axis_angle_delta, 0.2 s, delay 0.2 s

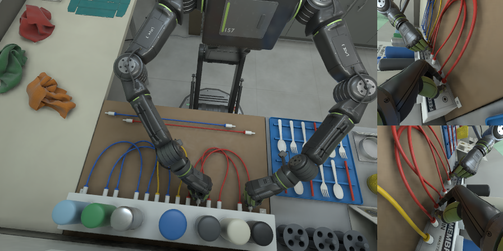R 663 -102 38, 62 0 -78, -2 100 -1, 0, tips 15 37 123, 15 60 127, 7 44 66, -9 40 59, -20 38 54. L 667 85 40, 62 -2 -78, 4 100 0, 1, tips 16 -36 124, 16 -58 126, 6 -46 63, -10 -43 56, -20 -38 54. Base. Camera 724 -156 810, -40 -1 -92, -9 100 3

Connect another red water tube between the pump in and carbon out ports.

right position: 1.6 -0.5 0.1; rotation: -0.03 -0.04 1.00 6.7; thumb: 0.4 2.6 -1.2; index: 0.5 -2.7 -1.1; middle: 0.0 0.0 0.1; ring: 0.0 0.0 0.0; little: 0.1 0.0 0.0
left position: 1.6 0.5 0.1; rotation: 0.04 -0.05 -1.00 6.8; gripper: 0.0; thumb: 0.3 -2.6 -1.2; index: 0.6 2.9 -1.4; middle: 0.0 0.0 0.0; ring: 0.0 0.0 -0.1; little: 0.1 0.0 0.0
base: 0.0 0.0 0.0
